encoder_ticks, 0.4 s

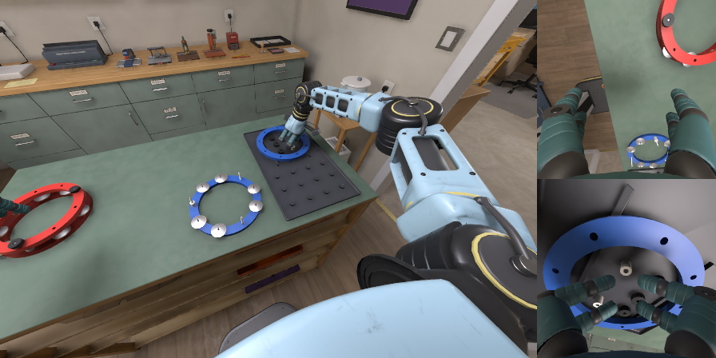R joints 94 46 -107 55 -74 68 66, 624 -379 30, 19 11 -98, -50 87 0, 23, tips 19 -19 109, 19 20 109, -19 19 109, -19 -19 109. L joints 125 70 -107 104 -75 102 22, 437 342 199, 0 0 -100, 98 -21 0, 112, tips 19 66 131, 19 -66 131, -19 -66 131, -19 66 131. Torso joints 679. Base. Head -26 49. Camera 123 -35 496, 59 -29 -76, -44 -90 0
3117,2576,832,2677,1201,2824,2804,23,19,-19,109,19,20,109,-19,19,109,-19,-19,109,3467,2844,829,3232,1194,3211,2293,112,19,66,131,19,-66,131,-19,-66,131,-19,66,131,679,0,0,2048,1748,2606

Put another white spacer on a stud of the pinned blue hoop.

3085,2563,826,2661,1195,2787,2853,23,19,-20,109,19,20,109,-19,18,109,-19,-19,109,3467,2844,829,3232,1194,3211,2293,112,19,66,131,19,-66,131,-19,-66,131,-19,66,131,679,0,0,2048,1749,2606
